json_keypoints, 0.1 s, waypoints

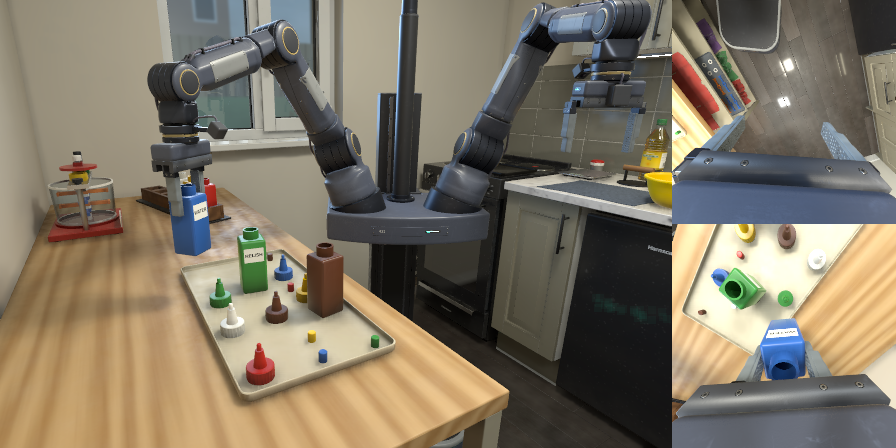R 486 -488 198, 0 0 -100, 94 -33 0, 52. L 431 309 305, 0 0 -100, 0 100 0, 110. Base. Camera 1247 -202 395, -96 0 -29, 0 100 0
{"right": {"points": [485.3, -488.4, 317.7, 451.7, -476.1, 197.7, 519.5, -499.6, 197.7]}, "left": {"points": [430.9, 308.5, 425.2, 430.6, 373.5, 305.2, 430.6, 243.5, 305.2]}, "base": [0.0, 0.0, 0.000]}

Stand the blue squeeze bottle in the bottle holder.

{"right": {"points": [387.6, -568.0, 331.5, 353.4, -564.2, 211.6, 420.8, -571.0, 211.3]}, "left": {"points": [430.9, 308.2, 425.2, 430.8, 373.2, 305.2, 430.8, 243.2, 305.2]}, "base": [0.1, -0.3, 0.001]}
